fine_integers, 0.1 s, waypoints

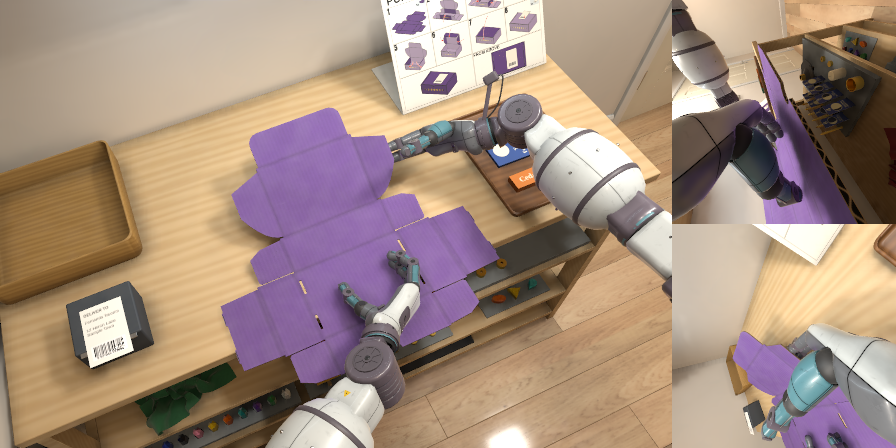R 916 -80 925, -6 100 8, 65 10 -76, 119, tips 22 -12 152, 29 129 154, 6 129 155. L 734 54 819, 92 11 -37, -11 99 2, 91, tips 21 -2 153, 26 -113 154, 6 -114 155. Base. Camera 272 272 1808, 51 -17 -84, -39 -92 -5
91609,-7998,92535,-14055,-5710,-5190,11900,2159,-1183,15248,2948,12882,15384,566,12897,15478,73445,5431,81877,-1007,19455,929,9114,2088,-183,15313,2557,-11292,15366,614,-11381,15463,0,0,0

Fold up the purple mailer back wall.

86000,-8167,98988,-14139,-5861,-5159,7669,2168,1795,15758,2927,10929,15853,570,11882,15586,73266,5507,81280,-863,19548,1165,9167,2091,-186,15314,3417,-11489,15457,616,-11381,15460,-34,-1,1
